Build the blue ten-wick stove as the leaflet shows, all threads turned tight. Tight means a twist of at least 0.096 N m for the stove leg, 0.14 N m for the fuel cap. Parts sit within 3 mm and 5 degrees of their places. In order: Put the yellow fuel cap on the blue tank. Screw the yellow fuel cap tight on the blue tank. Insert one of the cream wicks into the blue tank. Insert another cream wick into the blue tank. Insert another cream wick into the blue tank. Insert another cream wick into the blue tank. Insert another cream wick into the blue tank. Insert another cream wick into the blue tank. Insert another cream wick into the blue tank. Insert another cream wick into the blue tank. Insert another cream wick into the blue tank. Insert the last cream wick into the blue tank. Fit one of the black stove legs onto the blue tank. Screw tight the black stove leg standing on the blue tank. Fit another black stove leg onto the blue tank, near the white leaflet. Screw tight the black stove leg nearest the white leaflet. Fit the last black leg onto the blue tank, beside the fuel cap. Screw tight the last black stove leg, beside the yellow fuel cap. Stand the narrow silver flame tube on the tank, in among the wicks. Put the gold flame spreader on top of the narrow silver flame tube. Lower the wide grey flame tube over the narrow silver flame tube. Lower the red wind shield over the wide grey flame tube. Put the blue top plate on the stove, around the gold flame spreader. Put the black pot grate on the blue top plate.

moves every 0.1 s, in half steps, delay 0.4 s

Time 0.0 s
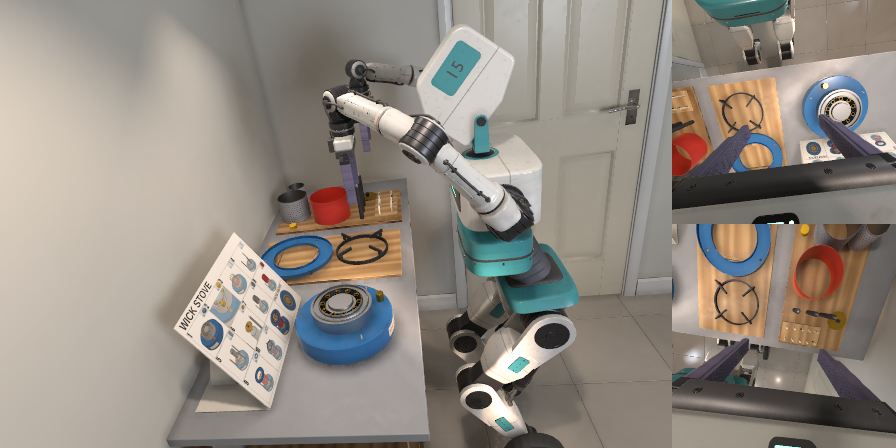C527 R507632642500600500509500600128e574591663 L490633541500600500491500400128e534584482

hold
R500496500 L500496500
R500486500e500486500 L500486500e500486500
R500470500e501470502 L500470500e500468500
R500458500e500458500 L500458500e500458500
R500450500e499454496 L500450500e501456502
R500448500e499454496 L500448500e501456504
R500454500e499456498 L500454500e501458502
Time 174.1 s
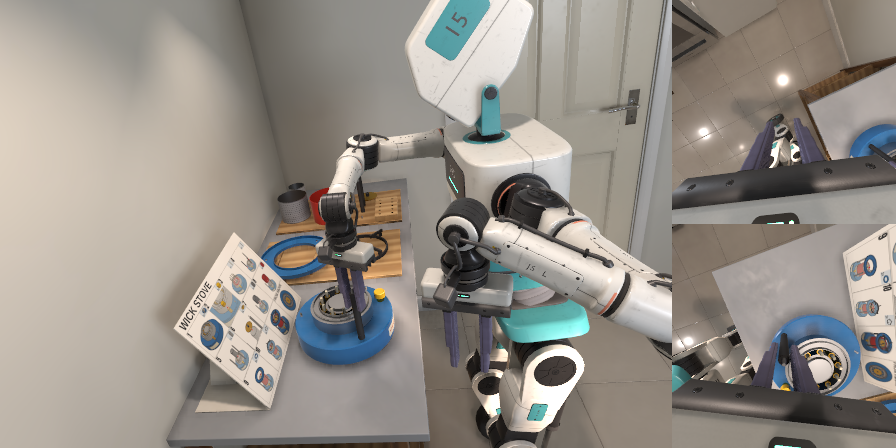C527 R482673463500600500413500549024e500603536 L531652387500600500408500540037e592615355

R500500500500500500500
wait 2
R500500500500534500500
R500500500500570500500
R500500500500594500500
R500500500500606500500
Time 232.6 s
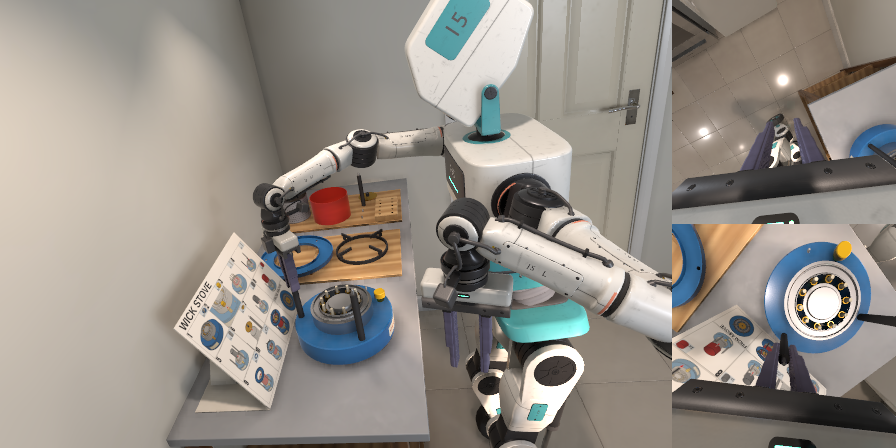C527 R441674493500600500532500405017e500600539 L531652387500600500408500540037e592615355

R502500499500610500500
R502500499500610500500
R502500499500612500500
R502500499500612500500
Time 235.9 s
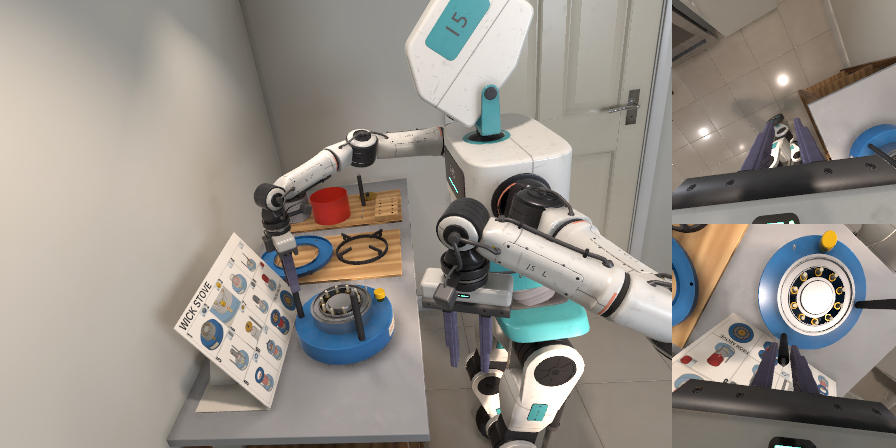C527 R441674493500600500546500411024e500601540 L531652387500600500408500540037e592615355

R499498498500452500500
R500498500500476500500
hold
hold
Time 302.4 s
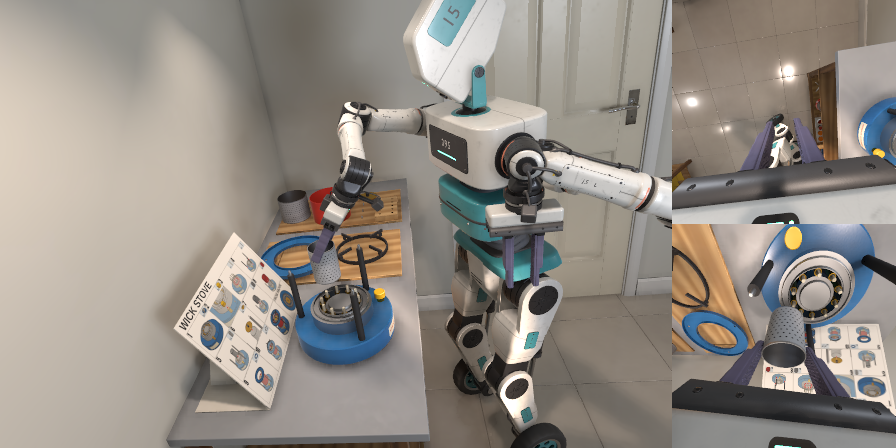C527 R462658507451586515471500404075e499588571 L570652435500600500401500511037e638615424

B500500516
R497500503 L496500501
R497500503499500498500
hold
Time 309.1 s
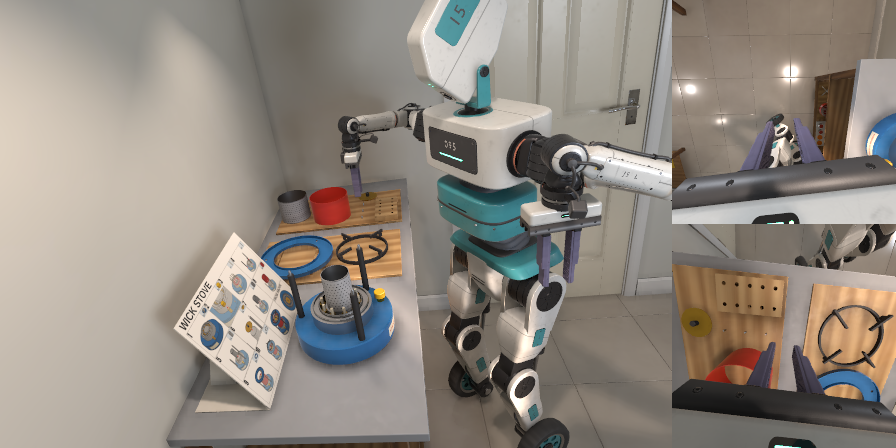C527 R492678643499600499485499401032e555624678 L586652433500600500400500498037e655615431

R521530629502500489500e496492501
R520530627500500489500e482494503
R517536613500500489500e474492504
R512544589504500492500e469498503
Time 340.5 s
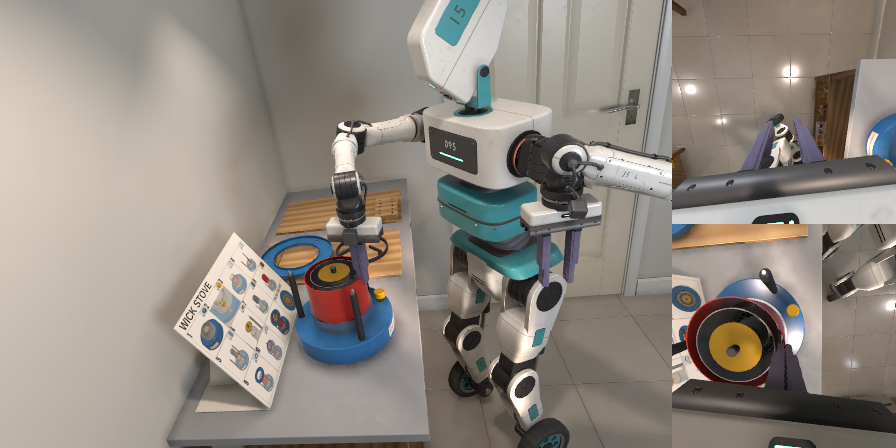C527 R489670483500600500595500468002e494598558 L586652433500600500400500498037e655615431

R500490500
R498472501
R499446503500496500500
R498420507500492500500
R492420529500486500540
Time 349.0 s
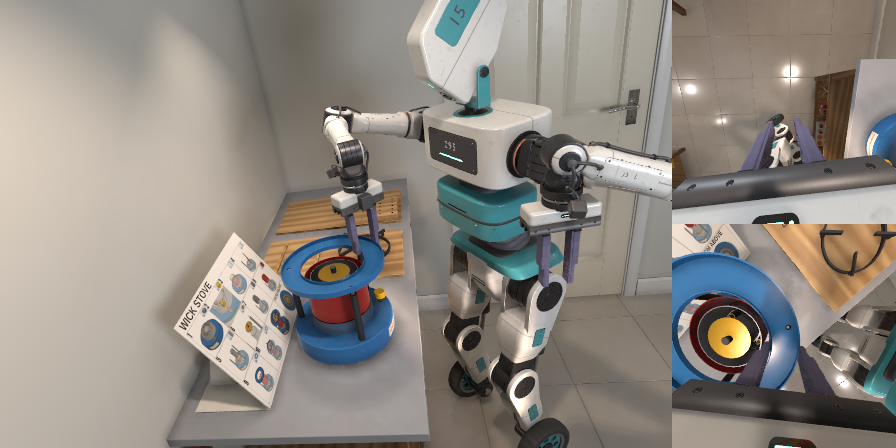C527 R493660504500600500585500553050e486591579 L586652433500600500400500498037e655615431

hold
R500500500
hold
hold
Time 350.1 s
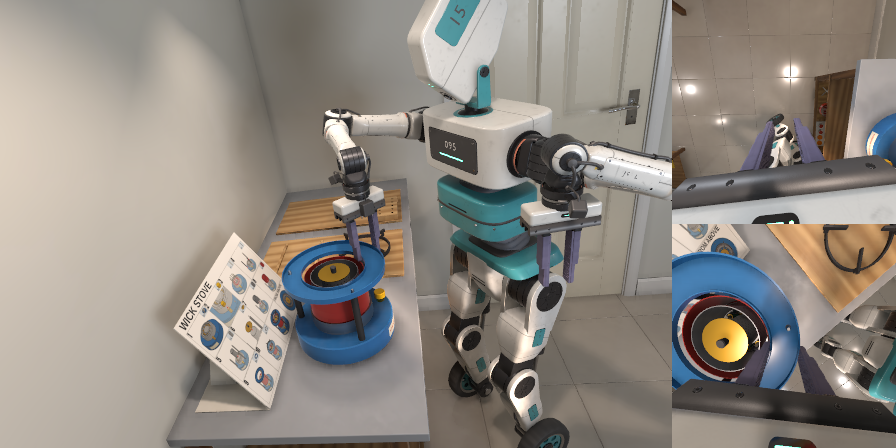C527 R493664504499600499585501553051e485593579 L586652433500600500400500498037e655615431

R500472500500498500500
R497454514500496500520
R489442540500496500500e500466540
R483456568500496500500
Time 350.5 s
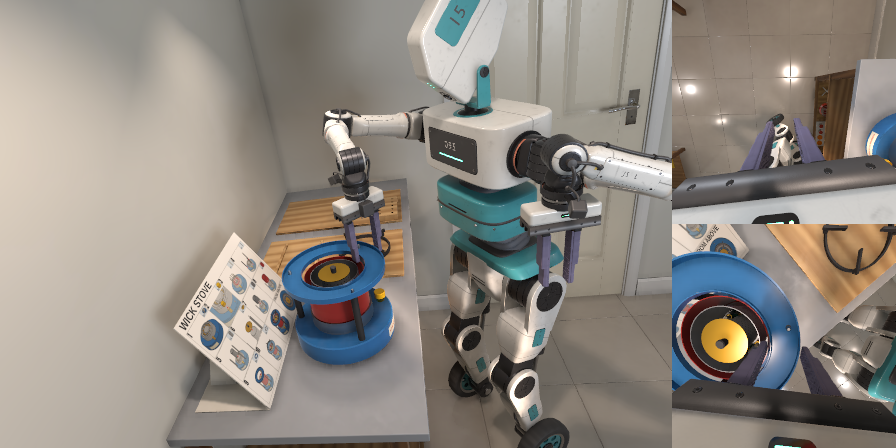C527 R493664504500600500585500553062e485593579 L586652433500600500400500498037e655615431

R474484591500496500500
R470510603500496500500
R471524605502496499500
R474534602502496499500
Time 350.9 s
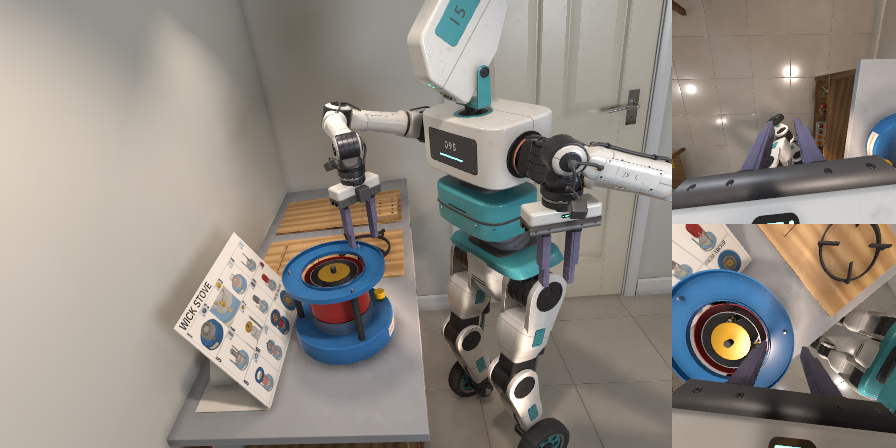C527 R492654510500600500584500555062e485588583 L586652433500600500400500498037e655615431

R473542600502496499500
R474548597502496499500e512526594
R474552595502496499500
R475554593502494499500
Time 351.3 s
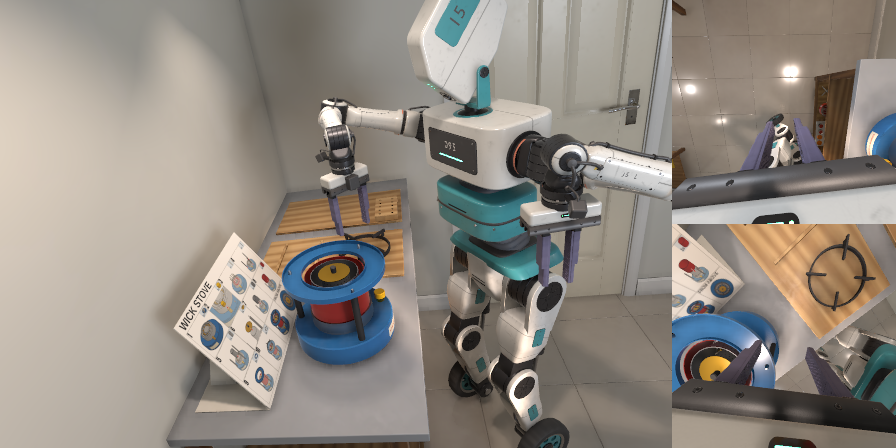C527 R485657535500600499582501558082e483591610 L586652433500600500400500498037e655615431

R476560590
R477566586500496500500
R479572581500496500500
R481576569503496501500
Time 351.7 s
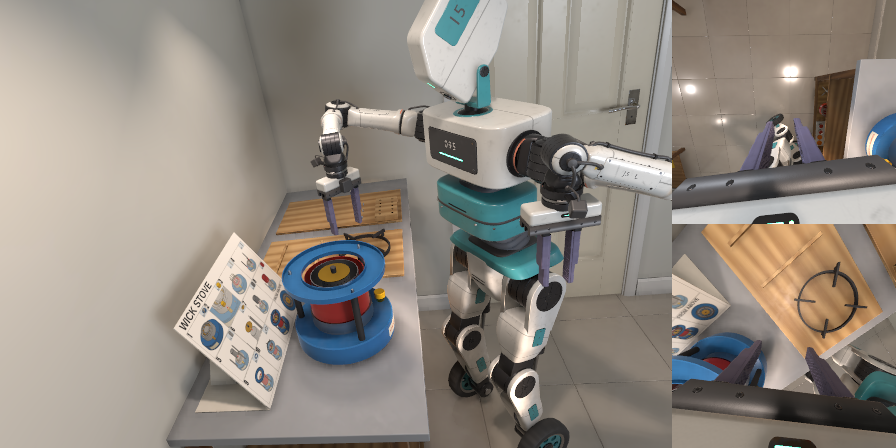C527 R479668556500600500579500561082e486598630 L586652433500600500400500498037e655615431

R484582555503496501500
R489574538e515520522
R494554519
R497530503
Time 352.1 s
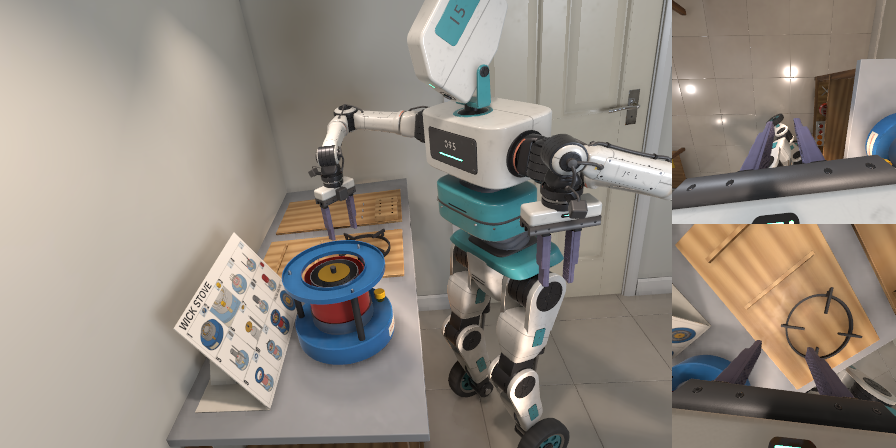C527 R474684573500600500578500563082e493607645 L586652433500600500400500498037e655615431

hold
R500502500
R500500500
hold
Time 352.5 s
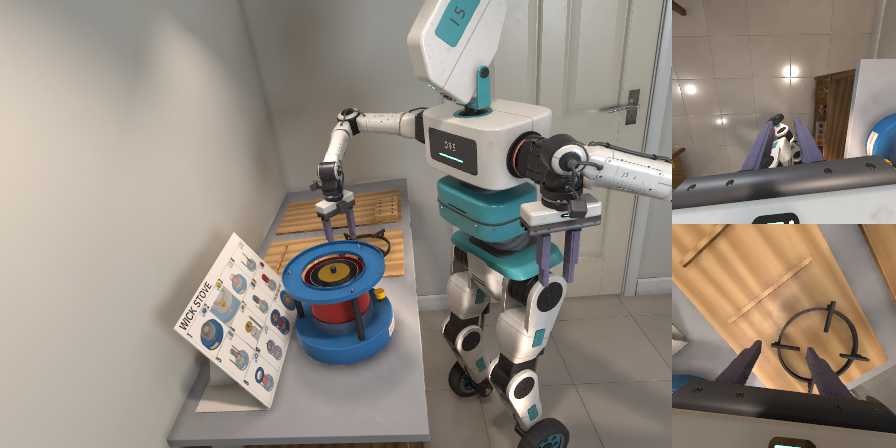C527 R473696578500600500577500564082e495610648 L586652433500600500400500498037e655615431

hold
R506504500500502500500
R513508500
R510510498
R504510499
R500520500
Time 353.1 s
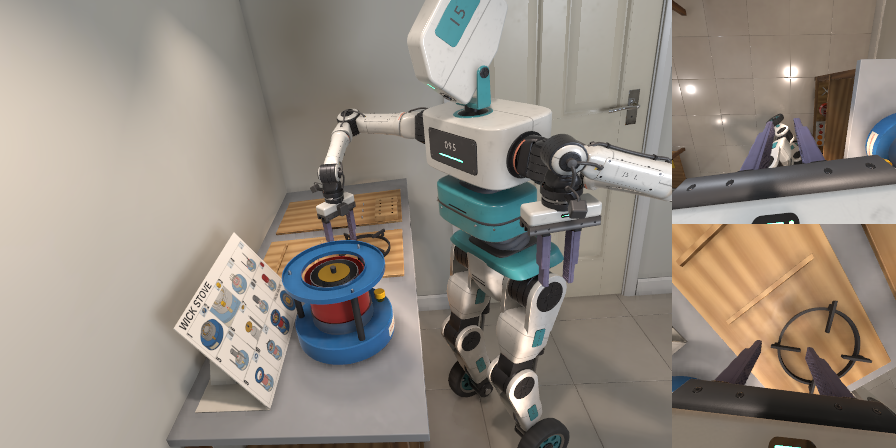C527 R473697578500600500577500564082e494611647 L586652433500600500400500498037e655615431

R500530500
R500530500
R500524500498500501466
R500514500
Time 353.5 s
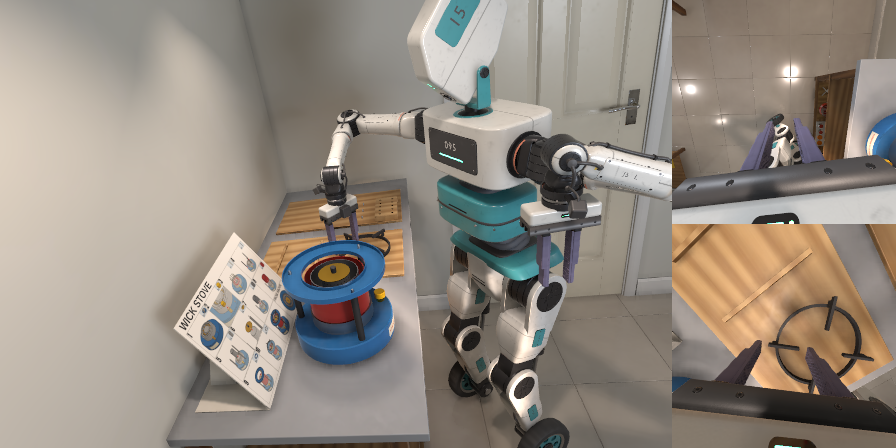C527 R474699578500600500577500563082e494611647 L586652433500600500400500498037e655615431

R500506500500500500500
hold
hold
hold
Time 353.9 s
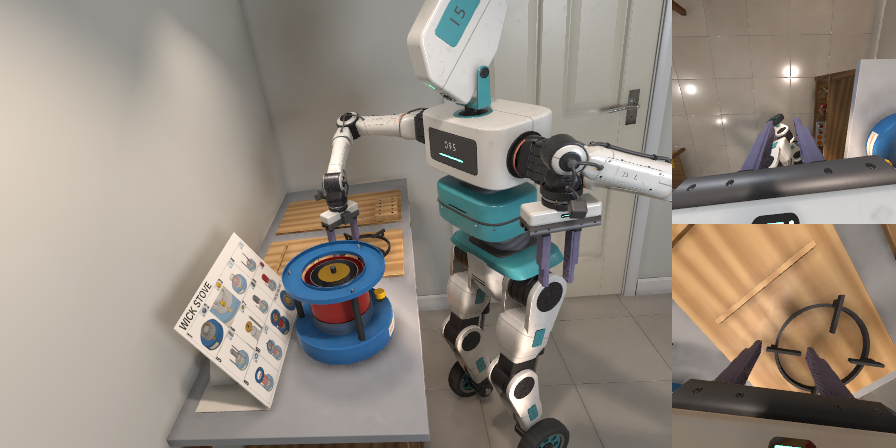C527 R474705578500600500577500563082e494614646 L586652433500600500400500498037e655615431

hold
hold
hold
R500480500
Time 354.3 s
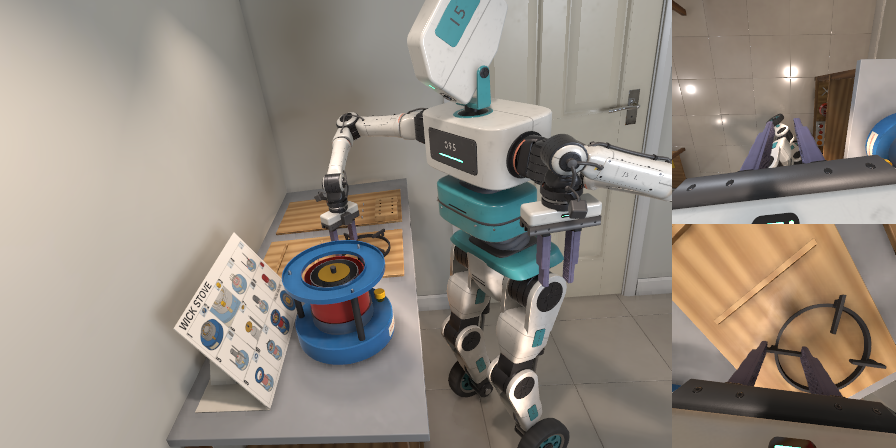C527 R474705578500600500577500563062e494614646 L586652433500600500400500498037e655615431

R500458500
R498426494
R498402490e503464501
R496390478e494458489 Le503496501
R494392468502504499500e485464478
R490400457502516499500e478460463 Le503496501
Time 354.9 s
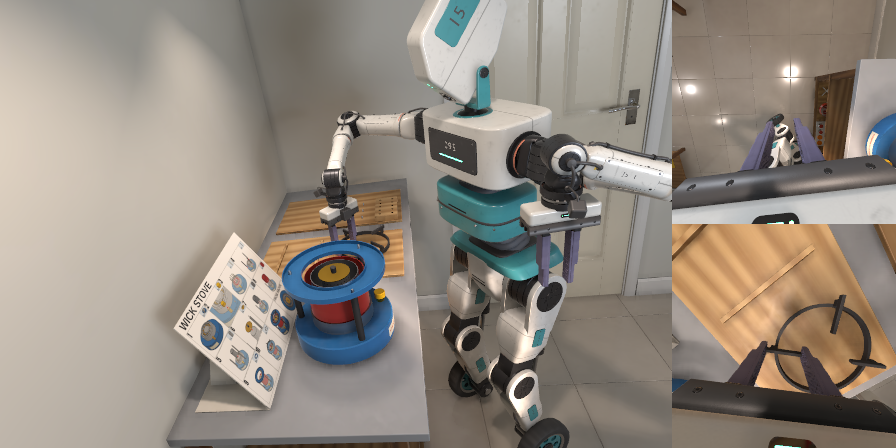C527 R474700578499600500577501563062e494612647 L586652433500600500400500498037e655615431

R489408447499532498500e475460452
R485412437500550500500e474458441
R484416429500562500500e473452429
R482426419500566500500
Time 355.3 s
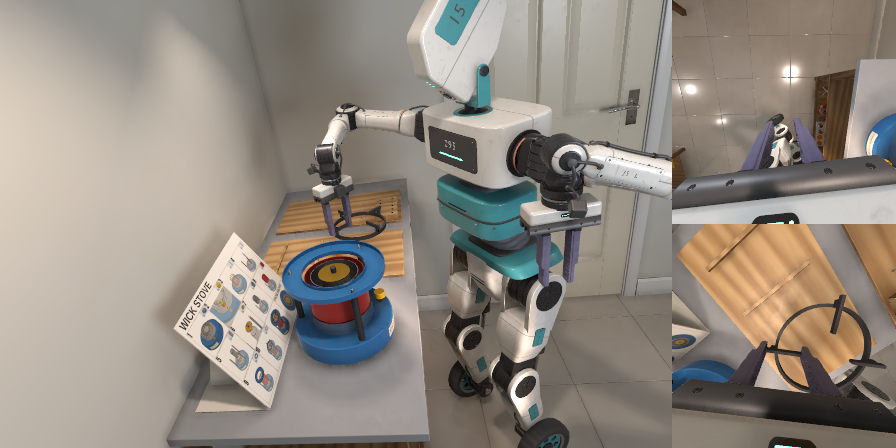C527 R473676572500600500579500561062e493605646 L586652433500600500400500498037e655614431

R482436413500566500500
R480446407500568500500
R479452403499568498500
R478460401499566498500
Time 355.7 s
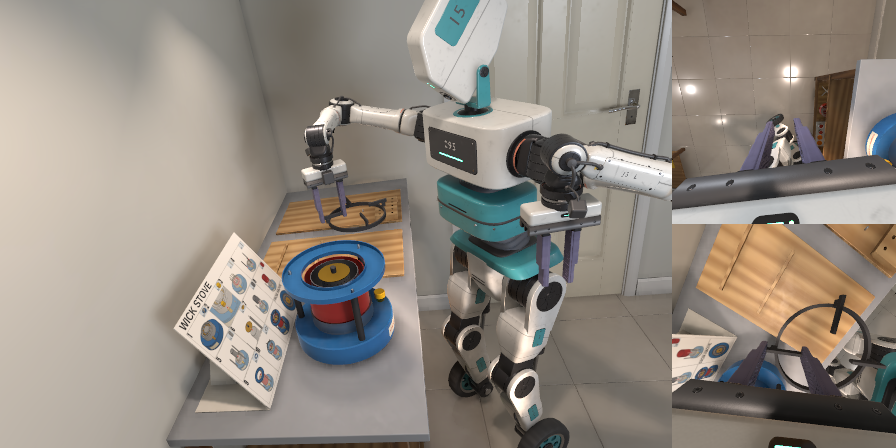C527 R469656555500600500598500519062e487593629 L586652433500600500400500498037e655615431

R477468398498566501500
R476478396498568501500
R476490396498566501500
R478506401498554501500
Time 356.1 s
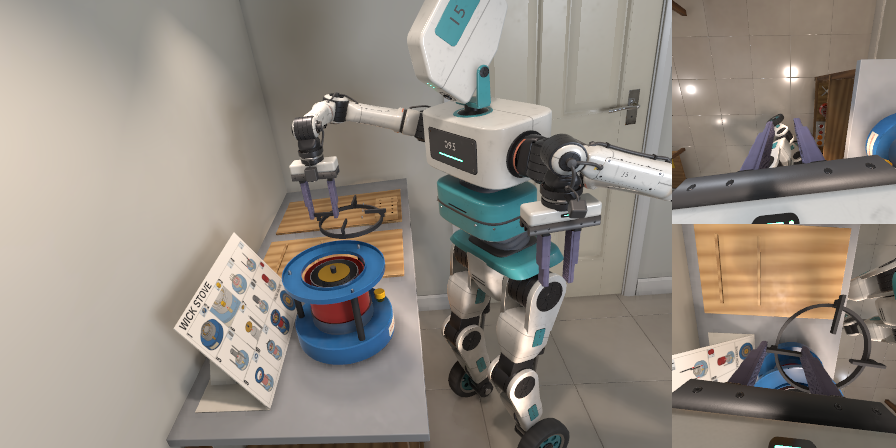C527 R465646534500600501595500467062e484586606 L586652433500600500400500498037e655615431

R480520413498538501500
R487528447497518499500
R492530479
R495520498
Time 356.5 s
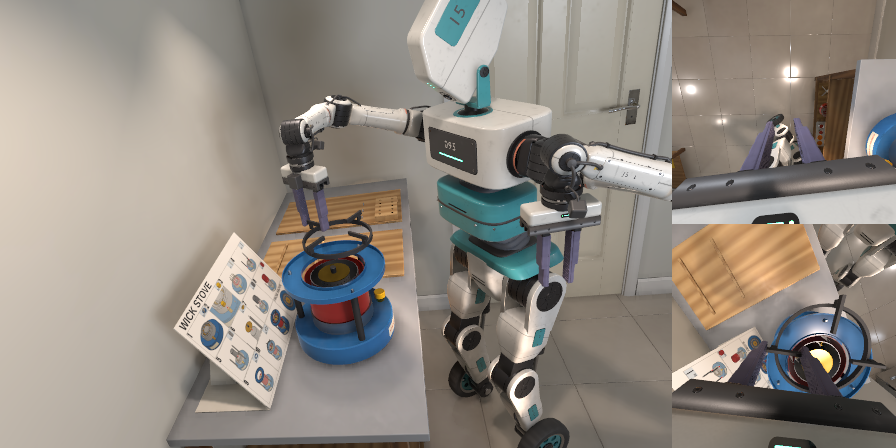C527 R461644514500600501572501430062e486584587 L586652433500600500400500498037e655615431

hold
hold
hold
hold
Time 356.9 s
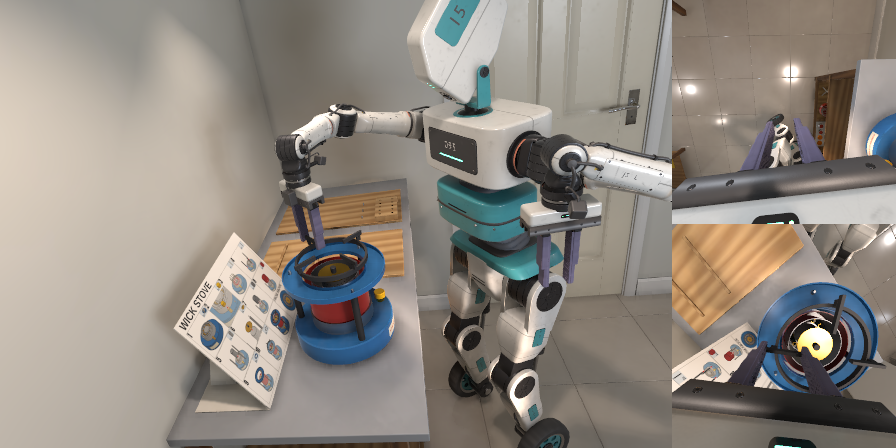C527 R459650505500600501562501422062e489588573 L586652433500600500400500498037e655615431

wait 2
R500512500
R499526503497500499500
R499530503
R498524501
R500516500
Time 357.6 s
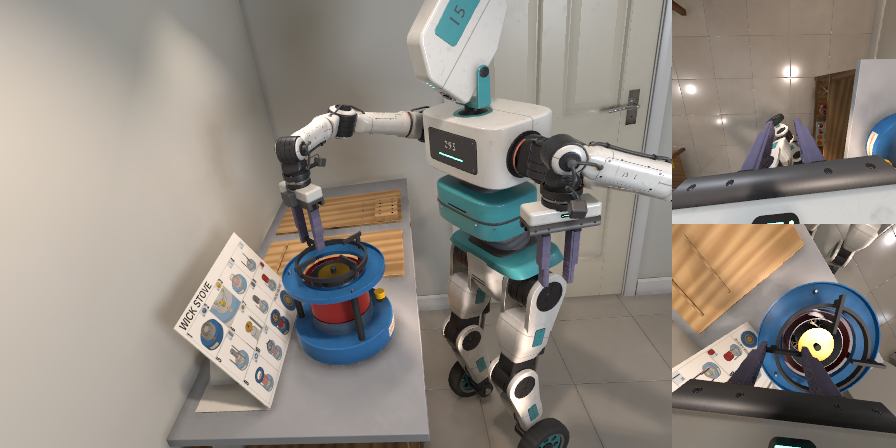C527 R458650505500600501563501422062e488589573 L586652433500600500400500498037e655615431

hold
R502498499
hold
hold
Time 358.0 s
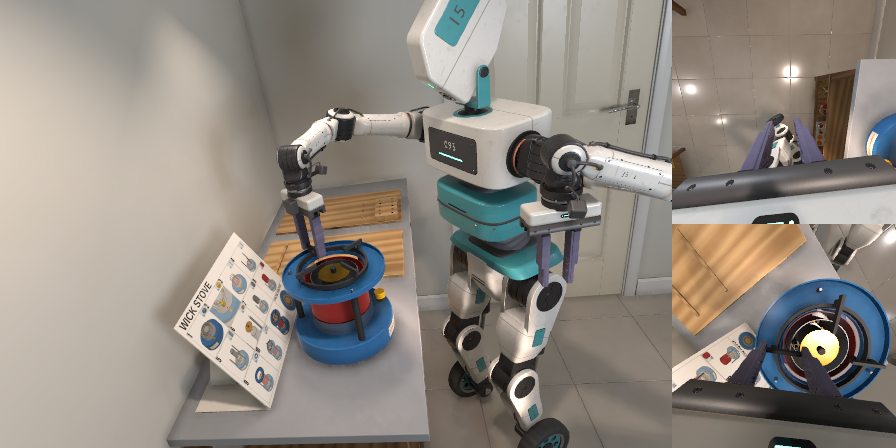C527 R458657505500600500563500422062e487592574 L586652433500600500400500498037e655615431

hold
R500500500500500500512
hold
hold
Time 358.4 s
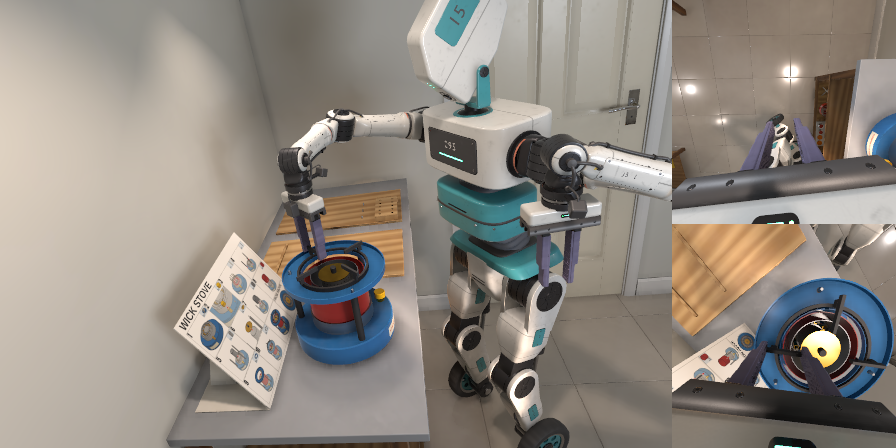C527 R458657505500600500563500422062e487592575 L586652433500600500400500498037e655615431

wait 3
R500492500
R500474500
R505454507e508470504
R510436520
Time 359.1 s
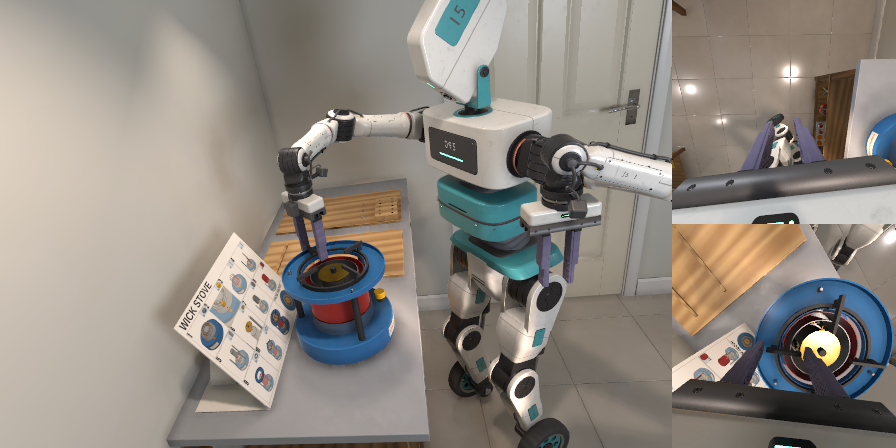C527 R458657505500600500563500422074e487592574 L586652433500600500400500498037e655615431

R521438544
R535458570
R541476587
R544486595
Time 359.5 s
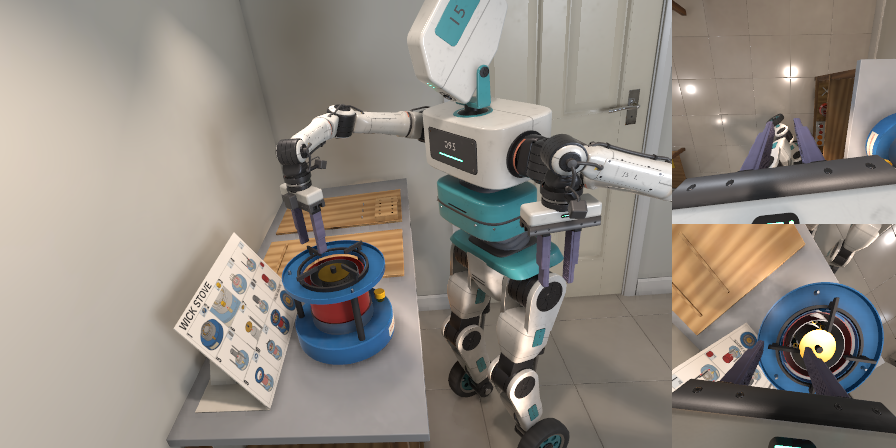C527 R459648507500600500563500422074e488587576 L586652433500600500400500498037e655615431

R547492596
R547496596
R547498596
R547502596
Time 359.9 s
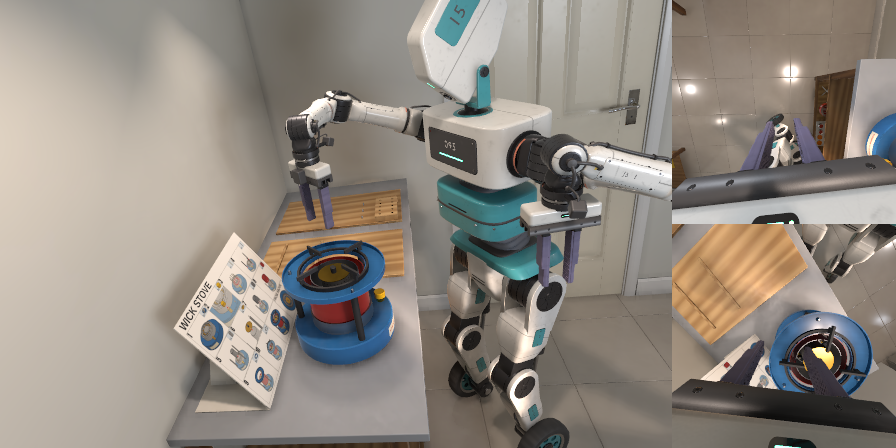C527 R467641524499600500563500422074e486581597 L586652433500600500400500498037e655615431

R543508591
R540518583e523514583
R530526563
R516530532
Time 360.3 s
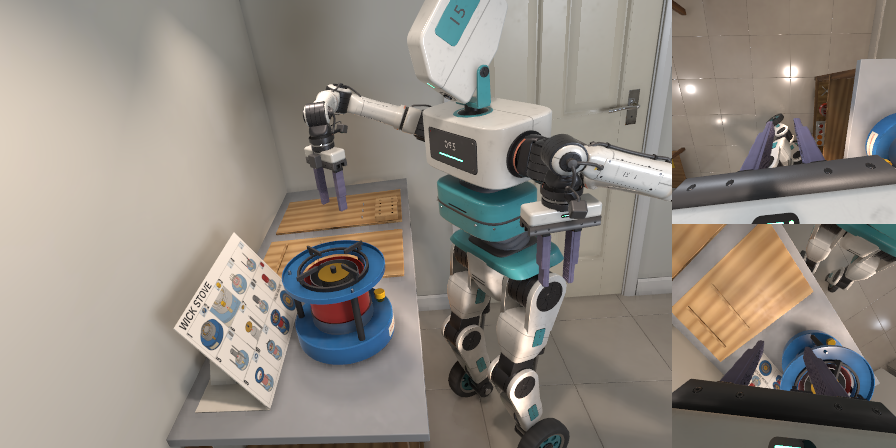C527 R477641545499600499563500422074e488581619 L586652433500600500400500498037e655615431

R506524511
hold
hold
hold
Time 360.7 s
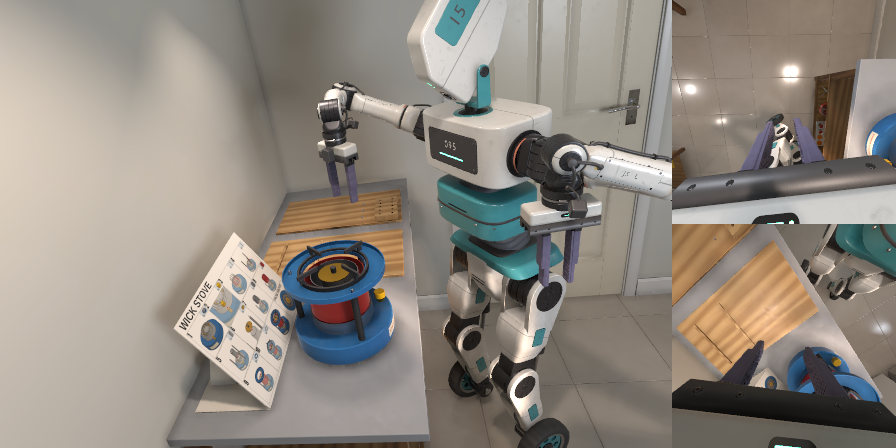C527 R483645558499600499563500422074e491584632 L586652433500600500400500498037e655615431

hold
hold
hold
hold
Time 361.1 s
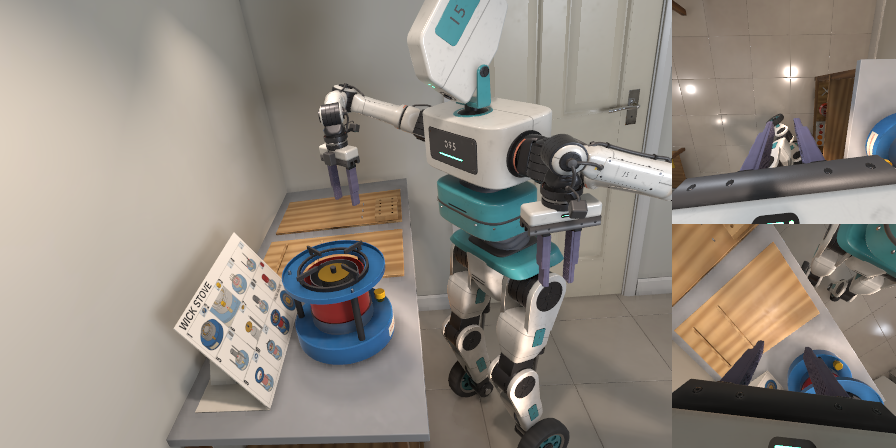C527 R484647559500600500563500422074e491585633 L586652433500600500400500498037e655615431

hold
hold
hold
hold
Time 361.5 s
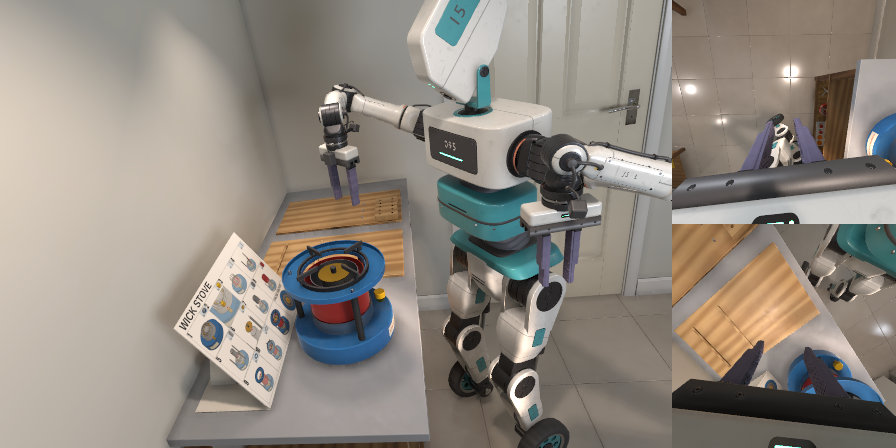C527 R484647559500600500563500422074e491585633 L586652433500600500400500498037e655615431

hold
hold
hold
hold
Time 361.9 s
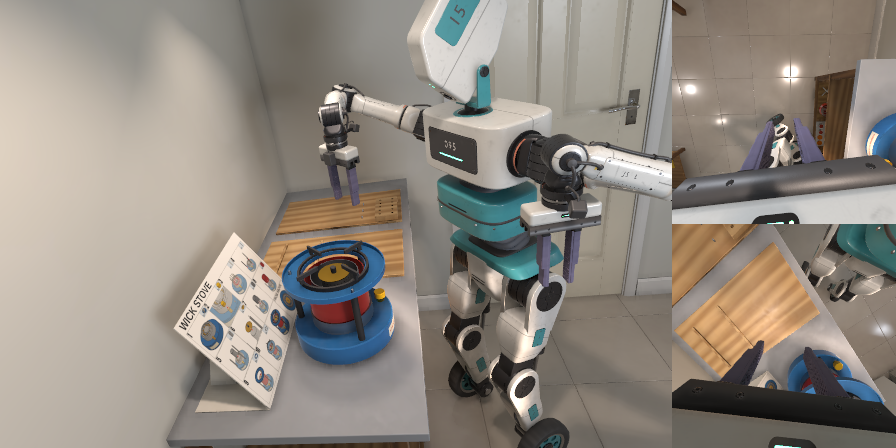C527 R484647559500600500563500422074e491585633 L586652433500600500400500498037e655615431

done
